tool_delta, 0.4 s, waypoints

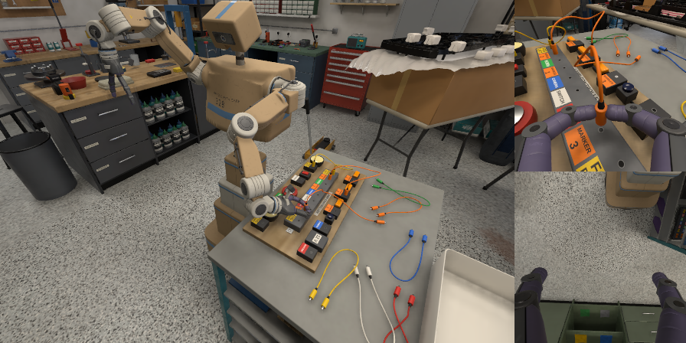R -553 330 940, -1 100 -2, 80 0 -60, 126, tips 0 -74 146, 0 74 147. L 194 635 623, 84 40 38, 43 -4 -90, 7, tips 0 13 129, 0 -11 131. Base. Camera 1551, 0 60 80, 100 0 0

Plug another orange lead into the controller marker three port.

R500500500i500500500 L491499503500502500493t500491495i500515491 B500500500
